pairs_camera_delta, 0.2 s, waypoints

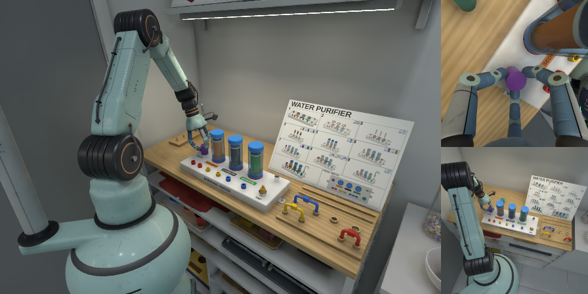R -74 -1 1095, 30 92 26, -55 39 -74, 29, tips 0 -22 146, 21 10 146, -18 12 146. Base. Camera 591, -5 -88 -48

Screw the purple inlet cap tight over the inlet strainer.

position x=+0 y=-1 z=+0 rotation rx=+7.8 ry=+23.1 rz=+6.8 grip=-15 thumb thumb_x=+0 thumb_y=+8 thumb_z=-3 index index_x=-10 index_y=-3 index_z=-4 middle middle_x=+8 middle_y=-6 middle_z=-4 | base forward=+0 left=+0 turn_left=+0.0
